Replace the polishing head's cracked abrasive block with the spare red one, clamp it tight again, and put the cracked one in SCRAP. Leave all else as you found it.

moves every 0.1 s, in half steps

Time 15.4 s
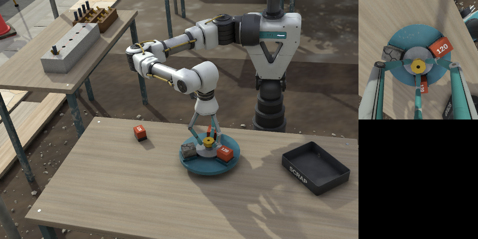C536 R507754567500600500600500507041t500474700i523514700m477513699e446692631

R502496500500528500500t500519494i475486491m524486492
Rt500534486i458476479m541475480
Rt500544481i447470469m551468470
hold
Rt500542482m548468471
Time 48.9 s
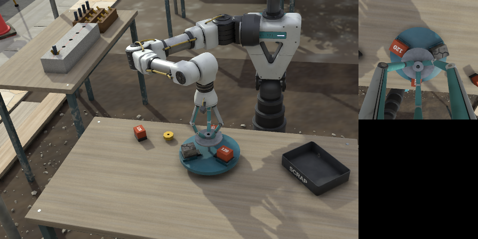C536 R506745567500600500423500564024t500481698i515509699m484509699e447690630

R424482481500550502500
R395488471500570502500
R369492466500588502500
R358496462500596500500e482496542
R354500463500598500500e487496533
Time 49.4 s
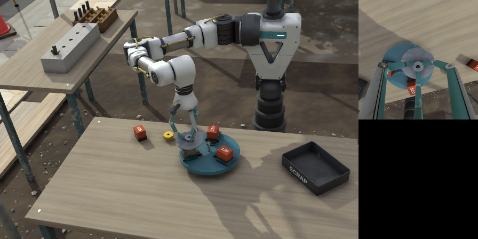C536 R486743561500600500461500592024t500481698i515509699m484509699e444689637

R358508462500596502500e490498525
R379526469500582502500
R406548477500564502500
R439564485498542502500
R463572491498526502500
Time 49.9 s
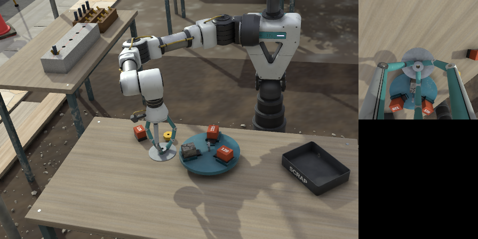C536 R462750554501600501513499599024t500481698i516509699m484509699e442690640

R482574498498514502500
R490576499500508502500
R498578502
R502576500i476483489m524483489
R504566503
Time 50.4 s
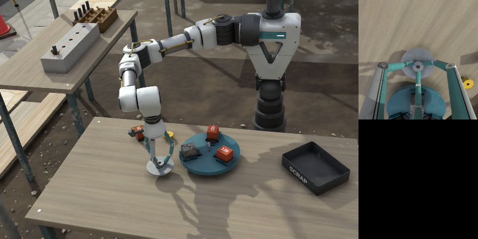C536 R459766553500600500520500598024t500481698i516509699m484509699e442696641

R504554503t500514495i482487492m518487492
R502532502t500505499i494496498m506496498
Rt500499500i500501500m500501500
Ri501501500m499501500
Rt500499500i501501500m499501500
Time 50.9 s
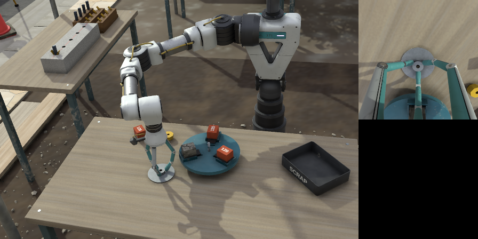C536 R459774553500600500520500598028t500479699i517510699m482511699e442699641

Rt500498500i502501500m498501500
Rt500494500i506503500m494503500
Rt500492500i507504500m493504500
Rt500495500
hold
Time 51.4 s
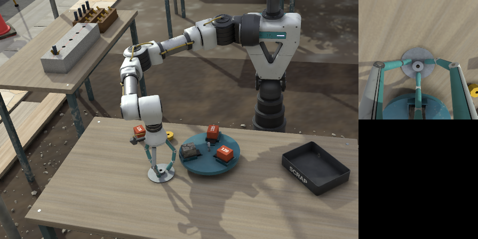C536 R459774553500600500520500598044t500471699i524514699m476514699e442699641

R504490501
R504472501t500499500i501500500
R504444501
R504410503
R508382503498506502500t500495500i505503500m495502500
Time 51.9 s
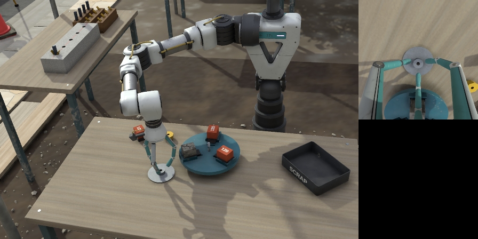C536 R460767553500600500520500598046t500470699i525514699m475515699e442697641

R515360506497514504500t500491500i508505500m492505500e498450500
R527360510493526509500m492504500
R542380514488540512500
R558416520483556518500
R573452524477574519500
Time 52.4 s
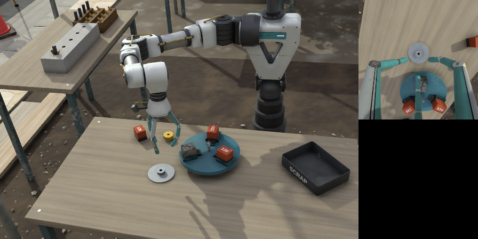C536 R465743555493600494539508592064t500462699i533519699m467519699e442688642

R585478528469586520500
R593492531463592519500
R593498531457592516500
R587502528456586514500
R575510525460574511500
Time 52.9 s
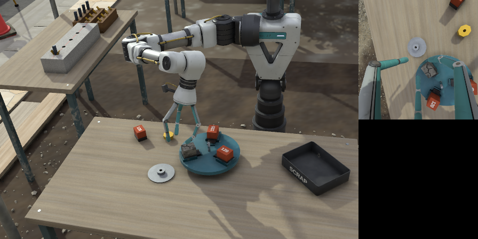C536 R480740559473594480580534549064t500462699i533519699m466519699e442687640

R556526518469556506500
R537544513479536503500
R519564507e500522498
R509572505496508499500
R506568503
